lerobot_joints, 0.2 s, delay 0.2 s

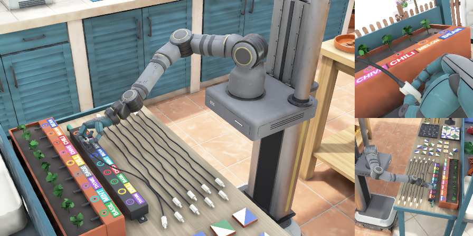R joints 66 92 68 93 4 -22 -14, 661 -77 56, 63 62 -47, 69 -72 -3, 3, tips 14 26 90, 16 45 92, 6 38 53. Torso joints 575. Base. Camera 954 982 841, -44 -72 -54, -85 52 0
{"j1.pos": 65.7, "j2.pos": 91.7, "j3.pos": 67.6, "j4.pos": 92.6, "j5.pos": 4.2, "j6.pos": -22.3, "j7.pos": -14.0, "grip.pos": 3, "thumb_x.pos": 14.4, "thumb_y.pos": 26.3, "thumb_z.pos": 90.0, "index_x.pos": 15.6, "index_y.pos": 45.3, "index_z.pos": 91.7, "middle_x.pos": 5.6, "middle_y.pos": 37.9, "middle_z.pos": 52.8, "t1.pos": 574.6, "forward.pos": 0.0, "left.pos": 0.0, "turn_left.pos": 0.0}

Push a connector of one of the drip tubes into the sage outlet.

{"j1.pos": 64.2, "j2.pos": 92.0, "j3.pos": 67.7, "j4.pos": 91.2, "j5.pos": 4.3, "j6.pos": -22.4, "j7.pos": -13.9, "grip.pos": 0, "thumb_x.pos": 16.0, "thumb_y.pos": 40.2, "thumb_z.pos": 83.0, "index_x.pos": 19.7, "index_y.pos": 29.2, "index_z.pos": 79.7, "middle_x.pos": 5.6, "middle_y.pos": 37.5, "middle_z.pos": 53.5, "t1.pos": 574.7, "forward.pos": 0.0, "left.pos": 0.0, "turn_left.pos": 0.0}
